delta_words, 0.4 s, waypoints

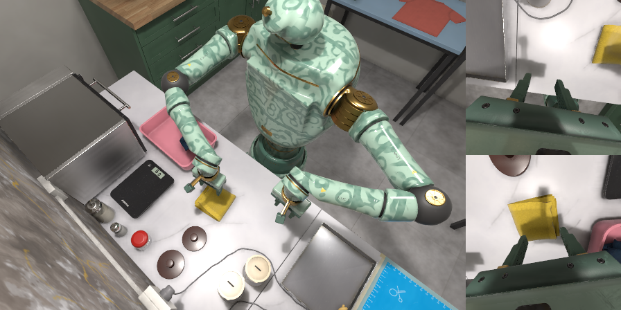R -84 914 380, -3 100 0, -85 -2 53, 65. L 172 845 275, -1 100 0, -72 -1 70, 49. Base. Camera 1026, 0 87 49, 100 0 0

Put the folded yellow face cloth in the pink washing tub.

R right 1 near 3 tipaway 0 L right 5 down 1 near 3 tipaway 0 B500500500
